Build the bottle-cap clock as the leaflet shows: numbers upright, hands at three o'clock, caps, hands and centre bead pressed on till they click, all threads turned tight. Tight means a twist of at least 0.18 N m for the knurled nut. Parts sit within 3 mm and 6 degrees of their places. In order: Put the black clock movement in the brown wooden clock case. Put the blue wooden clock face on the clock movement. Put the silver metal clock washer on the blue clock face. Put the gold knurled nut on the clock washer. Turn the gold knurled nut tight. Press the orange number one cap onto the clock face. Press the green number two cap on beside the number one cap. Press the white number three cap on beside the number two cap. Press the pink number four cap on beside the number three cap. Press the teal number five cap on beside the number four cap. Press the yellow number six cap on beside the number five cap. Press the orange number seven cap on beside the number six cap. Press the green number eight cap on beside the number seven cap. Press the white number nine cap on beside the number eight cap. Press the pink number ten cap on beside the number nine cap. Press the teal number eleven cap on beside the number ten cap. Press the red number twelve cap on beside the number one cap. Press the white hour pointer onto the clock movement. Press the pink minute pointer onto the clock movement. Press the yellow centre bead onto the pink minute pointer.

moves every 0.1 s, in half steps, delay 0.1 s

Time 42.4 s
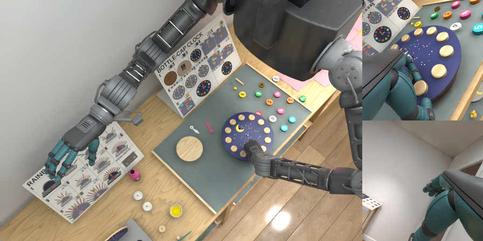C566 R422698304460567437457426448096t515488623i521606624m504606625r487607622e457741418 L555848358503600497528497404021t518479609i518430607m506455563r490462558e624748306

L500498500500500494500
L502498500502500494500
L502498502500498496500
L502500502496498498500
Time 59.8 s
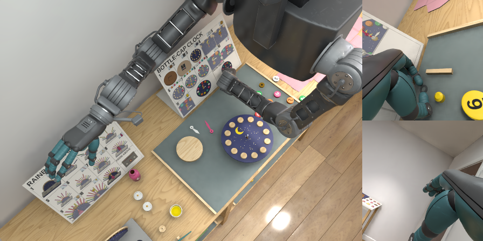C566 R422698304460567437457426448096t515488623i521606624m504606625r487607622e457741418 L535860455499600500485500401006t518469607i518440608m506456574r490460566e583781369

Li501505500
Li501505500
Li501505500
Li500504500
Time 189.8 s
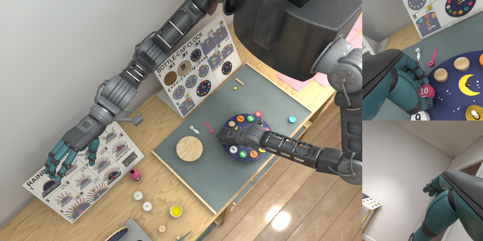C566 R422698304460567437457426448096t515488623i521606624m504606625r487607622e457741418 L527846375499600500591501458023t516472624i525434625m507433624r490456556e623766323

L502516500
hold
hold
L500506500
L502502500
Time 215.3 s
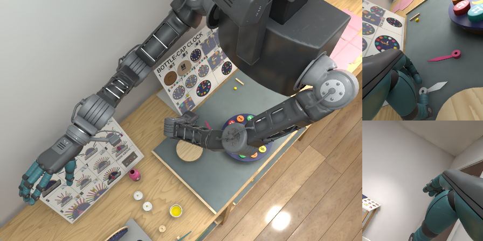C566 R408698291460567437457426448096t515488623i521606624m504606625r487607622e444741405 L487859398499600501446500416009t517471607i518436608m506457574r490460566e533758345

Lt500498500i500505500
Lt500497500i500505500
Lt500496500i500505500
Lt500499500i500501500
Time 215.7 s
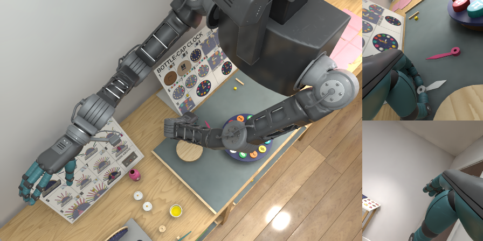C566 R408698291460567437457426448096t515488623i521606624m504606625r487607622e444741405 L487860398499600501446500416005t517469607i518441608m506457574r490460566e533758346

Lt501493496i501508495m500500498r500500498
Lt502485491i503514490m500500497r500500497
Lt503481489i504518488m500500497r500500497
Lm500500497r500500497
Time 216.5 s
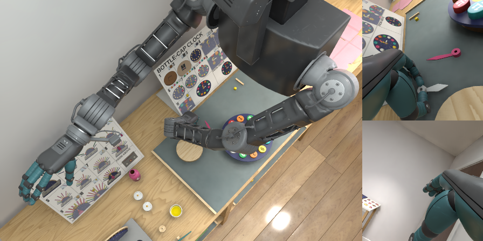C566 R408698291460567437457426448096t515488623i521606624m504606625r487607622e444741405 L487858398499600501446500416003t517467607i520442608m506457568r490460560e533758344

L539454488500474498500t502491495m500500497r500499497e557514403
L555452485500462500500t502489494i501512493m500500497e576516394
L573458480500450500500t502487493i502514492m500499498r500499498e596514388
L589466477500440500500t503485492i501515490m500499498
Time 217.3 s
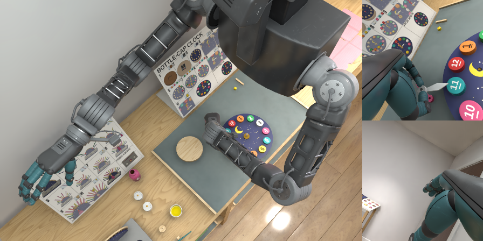C566 R408698291460567437457426448096t515488623i521606624m504606625r487607622e444741405 L516842389499600499512500401003t517467607i519442609m506455563r490457555e567760305

L599474478502432500500
L597476474500432500500
L597486472500432500500
L593498475500436500500
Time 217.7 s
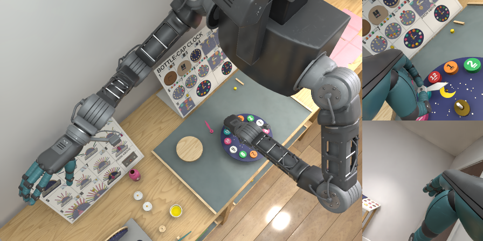C566 R408698291460567437457426448096t515488623i521606624m504606625r487607622e444741405 L539837383499600500562501422003t518467607i518442609m506455563r490456555e612759302

L567516482500454500500
L534530492498476500500
L508526496498492500500
L502512498t503484490i504517489
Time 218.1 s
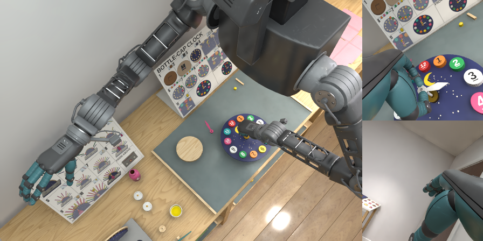C566 R408698291460567437457426448096t515488623i521606624m504606625r487607622e444741405 L548841380499600500578500437003t518467607i518442609m506455563r490456555e627756307

L502504500t502488493i503513492m500500499r500500499
Lt501491495i502510494
hold
Lr500500501
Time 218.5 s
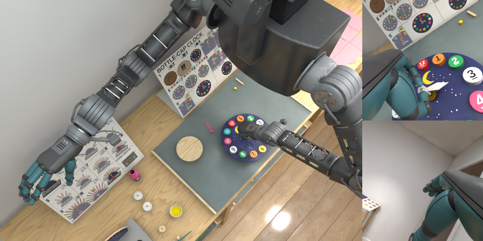C566 R408698291460567437457426448096t515488623i521606624m504606625r487607622e444741405 L549842380499600499578500437004t518467607i518442609m506455562r490456555e627757308

L500500500498496500500
L498500500498490502500
L496500502498484502500
L496500502496480502500
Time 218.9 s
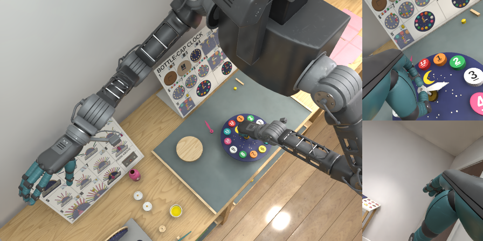C566 R408698291460567437457426448096t515488623i521606624m504606625r487607622e444741405 L548842380499600498582500442004t518467607i518442609m506455562r490456556e629758310

L496502504496484502500
L498508502t501490494i502511493m500500501
L498510500t501491495i502510494
L498510500
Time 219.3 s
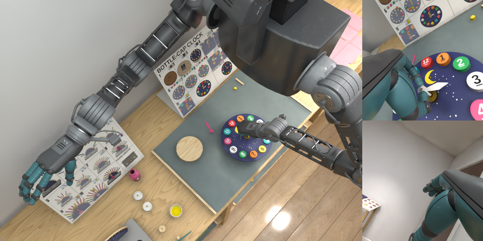C566 R408698291460567437457426448096t515488623i521606624m504606625r487607622e444741405 L548843380498600496585500448004t518467607i518442609m506455562r490456556e632759314

L500508502
L500508500
L500510498
L500510498
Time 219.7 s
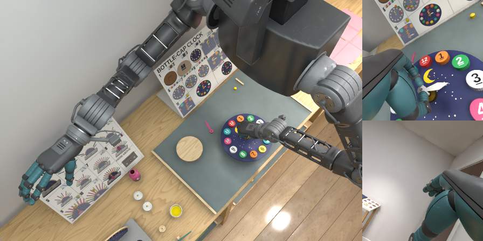C566 R408698291460567437457426448096t515488623i521606624m504606625r487607622e444741405 L548844380498600497585500448004t518467607i518442609m506455563r490456556e631760314

L500510500
L500508500
L500508500
L500508500
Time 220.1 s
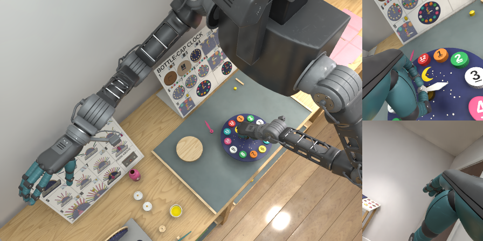C566 R408698291460567437457426448096t515488623i521606624m504606625r487607622e444741405 L548847380498600496585500448004t518467607i518442609m506455563r490456556e631760315

L500510500
L500508500
L500504500
L500504500
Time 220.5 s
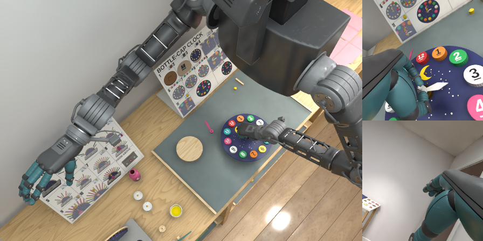C566 R408698291460567437457426448096t515488623i521606624m504606625r487607622e444741405 L548848380498600496585500448004t518467607i518442609m506455563r490456556e631761315

L500504500
L500500500
Lt501489494i502512493
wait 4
L500500500500498500500t501490495
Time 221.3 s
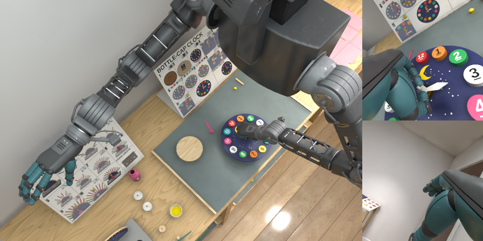C566 R408698291460567437457426448096t515488623i521606624m504606625r487607622e444741405 L548848380498600497585500448004t518467607i518442608m506455563r490456556e631761315

L500502500500496500500t501491495i502510494
L500504500500496500500
L502506500500496500500
Lt501489495i502512493
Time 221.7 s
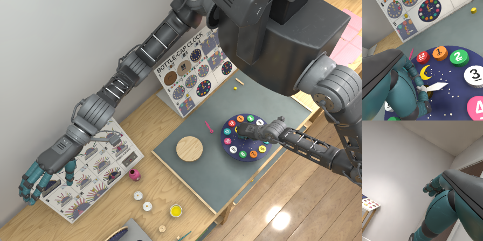C566 R408698291460567437457426448096t515488623i521606624m504606625r487607622e444741405 L548849380498600497587500450004t517467606i518442608m506455563r490456556e631761317

Lt502487493i503514491
Lt502485492i504516490
Lt502482490i504518488
L500506500t503481488i505520486
L500510500500498500500
L502512500
L502516500
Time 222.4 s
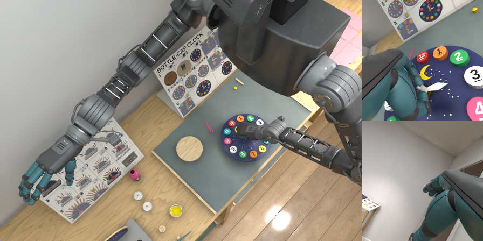C566 R408698291460567437457426448096t515488623i521606624m504606625r487607622e444741405 L548849380497600497587501451004t517467606i518442608m506455563r490456556e632761317

L502516500498500498500
hold
L500510500
L500506500
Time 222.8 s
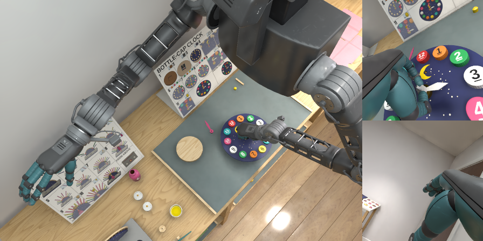C566 R408698290460567437457426448096t515488623i521606624m504606625r487607622e444742405 L548849380498600497587500451004t517467606i518442608m506455563r490456556e632761317

L500502500
L500498500
hold
hold
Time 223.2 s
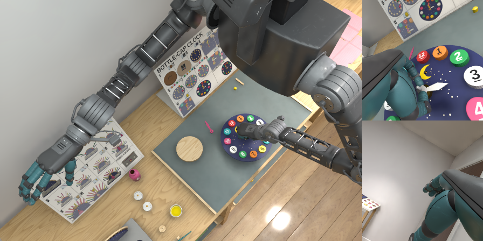C566 R408698291460567437457426448096t515488623i521606624m504606625r487607622e444742405 L548849380498600496587500451003t517467607i518442608m506455563r490456556e632761317

Lt502485492i503516491
Lt501495497i501506497
Lt500501500i500499500
Lt500504501i499497500
Lt500506501i499495499
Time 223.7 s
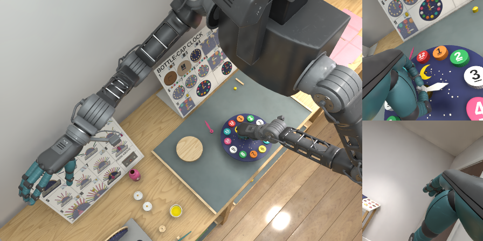C566 R408698291460567437457426448096t515488623i521606624m504606625r487607622e444741405 L548849380498600496587500451004t518467607i518441608m506455563r490456556e632761317

Lt499511500i498488499m500501505r500502504
Lt499507500i499490500m500502507r500503506
Lt499503499i499494500m500502508r500503507
Lt500499499i500499500m500500506r500501506
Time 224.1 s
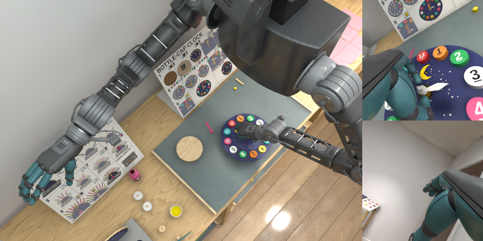C566 R408698291460567437457426448096t515488623i521606624m504606625r487607622e444741405 L548849380498600496587500451019t517478607i517430608m506457568r490459560e632761317

L500498500m500500504
L500494500r500500502
L502478500m500500501r500500501
L496462500500496500500r500500501
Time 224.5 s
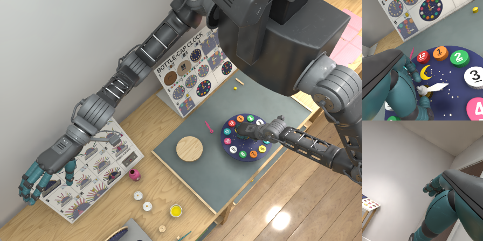C566 R408698291460567437457426448096t515488623i521606624m504606625r487607622e444741405 L548848380498600496587500451018t517476606i517429608m506457573r490460565e632761317

L472462508502478500500
L443472515502458500500m500500501
L419494525502438500500
L407514525502428500500e473570626
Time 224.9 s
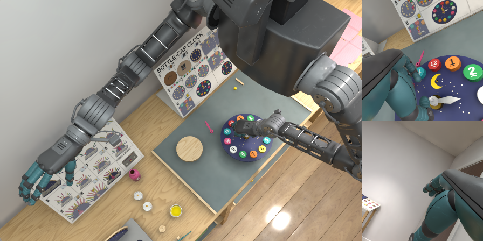C566 R408698291460567437457426448096t515488623i521606624m504606625r487607622e444741405 L540841382499600497595500470018t517476606i517429608m506457574r490460566e633767328

L403524528502422500500e458566641
L401524526500422500500e444556645
L405528525500426502500
L415534523500432502500
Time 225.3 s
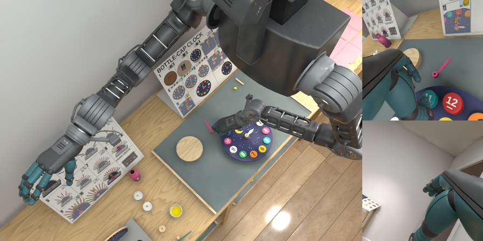C566 R408698291460567437457426448096t515488623i521606624m504606625r487607622e444741405 L523845387501600499598500518018t517476606i517429608m506457574r490460566e625777350

L447540513500456502500
L478540505
L498528498500498500500
L500512500
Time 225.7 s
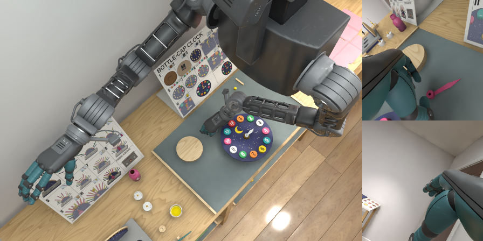C566 R408698291460567437457426448096t515488623i521606624m504606625r487607622e444741405 L512853390500600499587500549018t517476606i517429608m506457574r490460566e615781368

hold
hold
L500514500t501495500i501505500
L498526502
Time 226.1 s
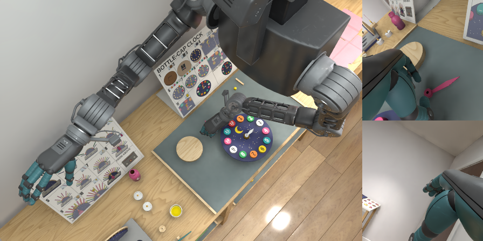C566 R408698291460567437457426448096t515488623i521606624m504606625r487607622e444741405 L512855390500600500587500549018t517476606i517430608m506457574r490460566e614781368

L498530502i500505500
L500524500t500498500i500505500
L502514498i501505500
Lt500498500i501505500
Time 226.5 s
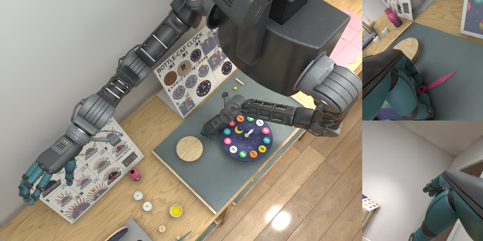C566 R408698291460567437457426448096t515488623i521606624m504606625r487607622e444741405 L511860391500600500587500549009t518471606i518436608m506457574r490460566e612781368

L500502500t500497500i501505500
Lt500496500i500505500
Lt500499500i500501500
Lt501494497i501507496m500500498r500500499
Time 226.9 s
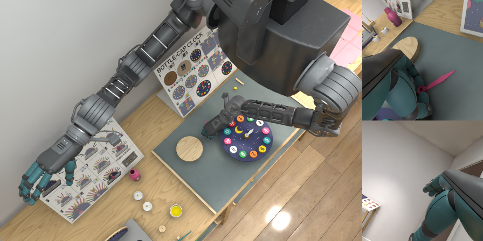C566 R408698291460567437457426448096t515488623i521606624m504606625r487607622e444741405 L511860391500600500587500549005t518469607i518441608m506457574r490460566e612781368

L502502500t502486492i503513491m500500497r500500497
Lt502481489i504518488m500500497
Li504518488m500500497r500500497
L500498500t501480489i504520487m500500497r500500497
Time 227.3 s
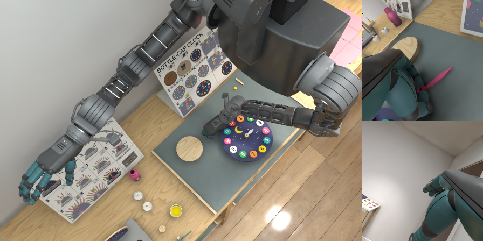C566 R408698291460567437457426448096t515488623i521606624m504606625r487607622e444742405 L511861391500600500587500549003t519467606i518441608m507457572r490460564e612781368

L500480500t500484492i503517490m500500497
L504458498t500489495i503513493m500500497r500500497e514496493
L514432495500496500500t499491496i501511494m500500497e530492492
L532418492500492500500t501491495m500500497r500499497
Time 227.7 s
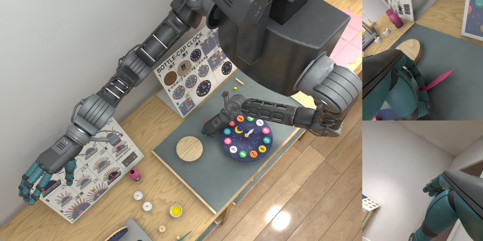C566 R408698291460567437457426448096t515488623i521606624m504606625r487607622e444741405 L512855390500600500587500549002t517467607i525443608m507457567r490460560e615780367

L557428489500488500500t503490494i496510493m500500497r500499497
L581448479498482500500t504488493i502513491
L597474474498478500500t502486492i503515490m500499498r500499499
L603490474500476500500t502484491i504517489
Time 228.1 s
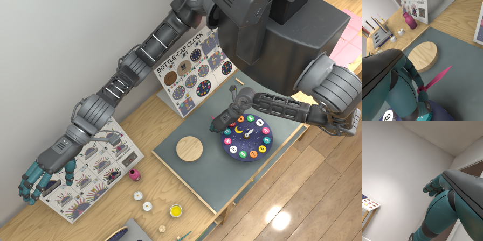C566 R408698291460567437457426448096t515488623i521606624m504606625r487607622e444741405 L525841387500600499582501558003t518467606i519441609m507457564r490459557e631774366

L603500474500478500500t502482490i503519487m500499499r500498499e573456478
L597504474500478500500t502481488i503520485e563458476
L575508480498482498500e545466483
L549508489500488498500
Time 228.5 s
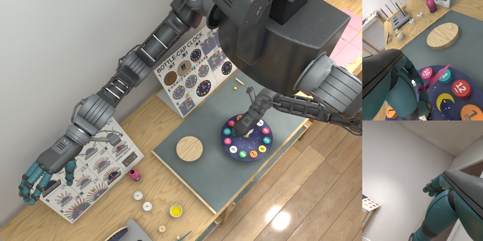C566 R408698291460567437457426448096t515488623i521606624m504606625r487607622e444741405 L546841381500600500571500570003t519467606i518441609m507455563r490457556e644765362

L524506495
hold
L500500500498500500500
hold
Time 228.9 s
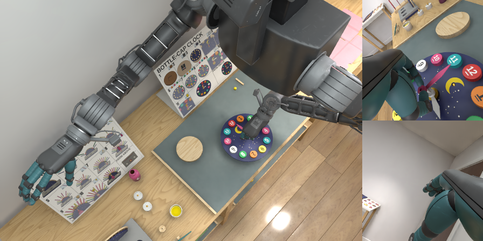C566 R408698291460567437457426448096t515488623i521606624m504606625r487607622e444741405 L550842380500600499569500572003t519467606i519441609m507455563r490456556e646764361

hold
hold
L496500500490506493500
L494500502479512487500
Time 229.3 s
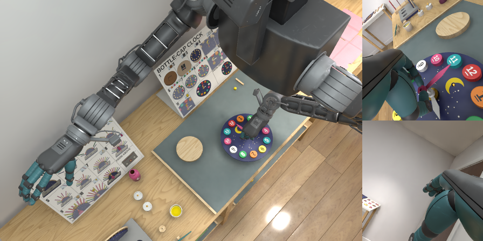C566 R408698291460567437457426448096t515488623i521606624m504606625r487607622e444741405 L550842380501600498569501572003t519467606i519441609m507455563r490456556e645764362

L492502504475516485500
L496504502475516485500
L498506500483510491500
L498508500
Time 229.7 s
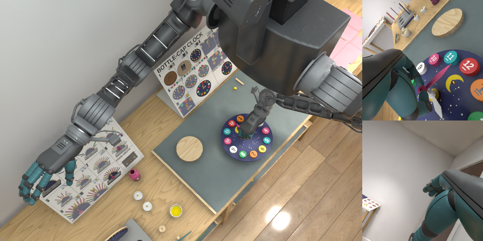C566 R408698291460567437457426448096t515488623i521606624m504606625r487607622e444741405 L549842380509598480577505564003t519467606i519441609m507455563r490456556e641767366

L502510498
L502508498
L500508500
L500510500
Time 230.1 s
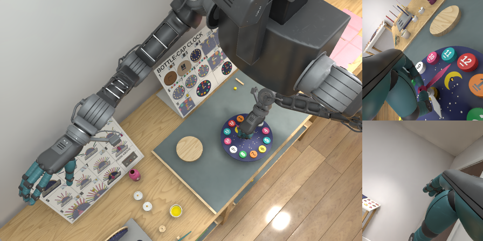C566 R408698291460567437457426448096t515488623i521606624m504606625r487607622e444741405 L550844380510597479577506564003t519467606i519441609m507455563r490456556e641767366

L500510500
L500508500
L500506500
L500504500
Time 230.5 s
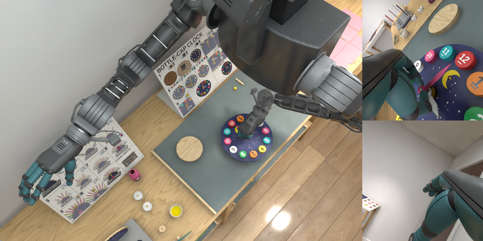C566 R408698291460567437457426448096t515488623i521606624m504606625r487607622e444741405 L550846380510597479577506563003t519467606i519441609m507455563r490456556e640768366

L500504500
L500504500t500481489i504521484
L500500500
hold
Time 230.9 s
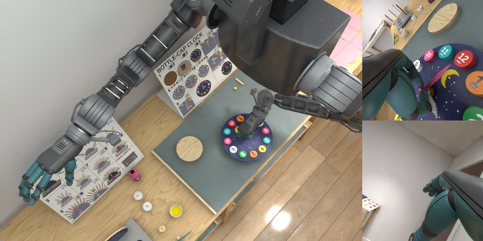C566 R408698291460567437457426448096t515488623i521606624m504606625r487607622e444741405 L549846380510597479577506564003t518467607i519441609m507455563r490456556e640768366

hold
hold
hold
hold
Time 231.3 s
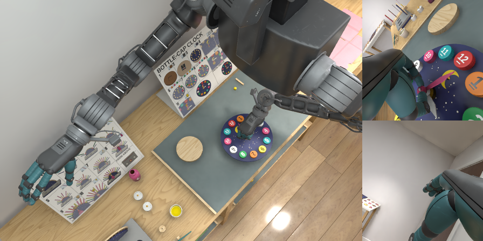C566 R408698291460567437457426448096t515488623i521606624m504606625r487607622e444741405 L549846380510597480577506564003t516467607i519441609m507455563r490456556e640768366

L502500500500488498500
L502500500500474498500
L502500500500468500500
L502500500500470500500t505481489
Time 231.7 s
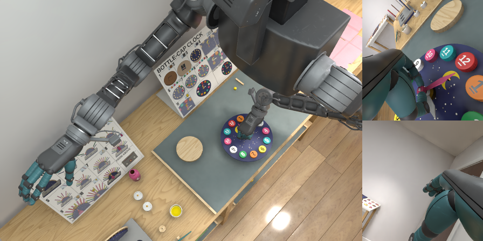C566 R408698291460567437457426448096t515488623i521606624m504606625r487607622e444741405 L549846380513597481569505572003t515467607i519442609m507455563r490456556e638768371

L502502500500480500500
L502506500
hold
hold
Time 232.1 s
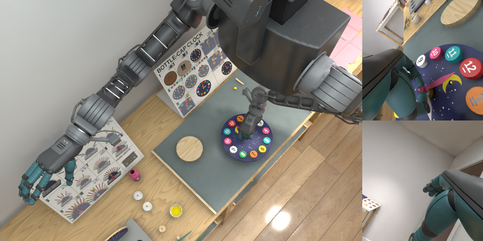C566 R408698291460567437457426448096t515488623i521606624m504606625r487607622e444741405 L550847380514597482560505580003t516467607i519442608m507455563r490456556e637769374

hold
L502506500500500500500
L502510500500498500500
L502512500
L502516500
hold
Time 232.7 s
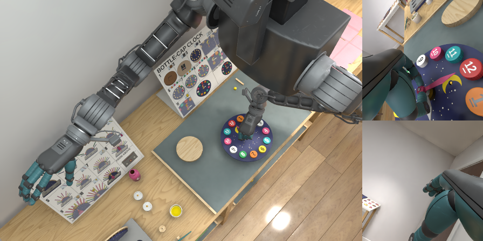C566 R408698291460567437457426448096t515488623i521606624m504606625r487607622e444741405 L550847380514597483559506581003t515467606i519441608m507455563r490456556e636769375

L502512500t505480488i504520487
L502508500
L502504500
L504500500
L504498500
hold
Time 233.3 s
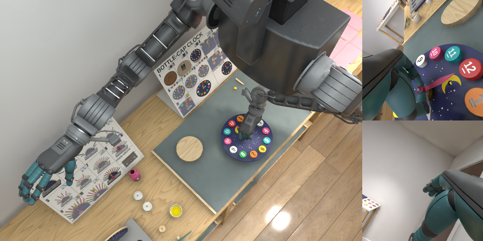C566 R408698291460567437457426448096t515488623i521606624m504606625r487607622e444742405 L550847380515597483559505580003t516467607i518442608m507455563r490456556e637769375

L502498500
hold
hold
L502500500
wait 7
Lt503486492i503515491
L502498500t501496498i501505498
Lt500501500i500499500
Lt500504501i499497500
Lt500506501i499493499m500500501
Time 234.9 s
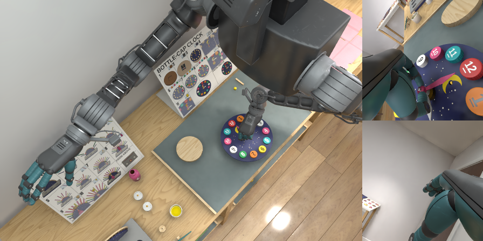C566 R408698291460567437457426448096t515488623i521606624m504606625r487607622e444741405 L550847380515597483559505580005t516468607i518440609m507455563r490456556e637769375

Lt500510500i498489499m500501505r500502504
Lt501505499i499491499m500500506r500501505
Li500496500m500500506r500501505
Lm500500506r500501505
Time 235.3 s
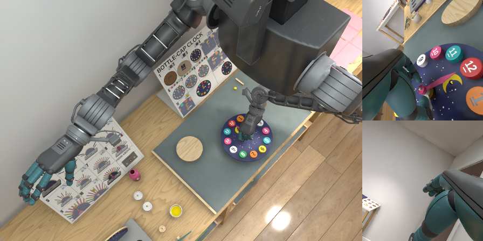C566 R408698291460567437457426448096t515488623i521606624m504606625r487607622e444741405 L550847380515597483559505580018t516476607i517430608m507456568r490458560e637768375

L500498500i500501500m500501505r500501505
L500494502500502500500r500501504
L499482514502508500500
L496472532502520502500r500501501
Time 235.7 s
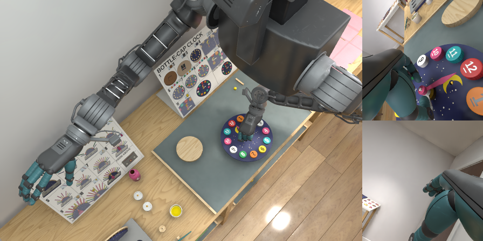C566 R408698291460567437457426448096t515488623i521606624m504606625r487607622e444741405 L550846380514597483560505580017t517476607i517430608m507457574r490459565e637768374

L490482567506540504500
L487500595508558506500
L486516609510566505500
L486522611510568503500
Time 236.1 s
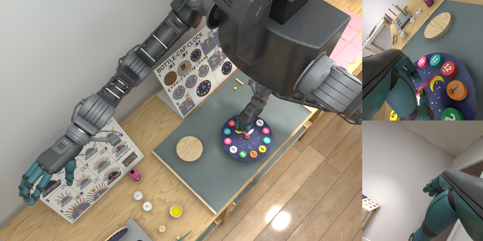C566 R408698291460567437457426448096t515488623i521606624m504606625r487607622e444741405 L548843393508598483578504562017t517476607i517430608m507457574r490460566e639768372

L484524609512568501500
L484524609512568501500
L484524609512568501500e461526484
L482524611512568499500e451530487
